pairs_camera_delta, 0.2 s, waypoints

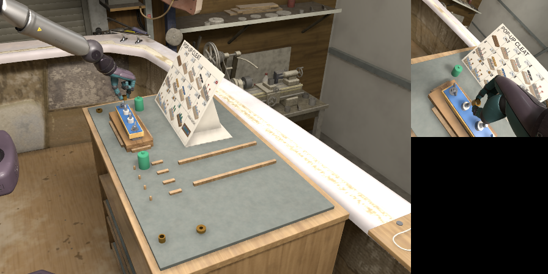R -309 -157 1484, 0 85 53, 72 -36 59, 6, tips 16 32 124, 16 61 126, 7 45 63, -10 43 56, -22 42 51. Base. Camera 792, 0 -85 -52

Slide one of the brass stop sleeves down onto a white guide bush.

position x=-1 y=+11 z=+10 rotation rx=+1.6 ry=+0.2 rz=-1.2 grip=-6 thumb thumb_x=+1 thumb_y=+9 thumb_z=-3 index index_x=+1 index_y=-8 index_z=-3 middle middle_x=+0 middle_y=+0 middle_z=+0 ring ring_x=+0 ring_y=+0 ring_z=+0 little little_x=+1 little_y=-1 little_z=+1
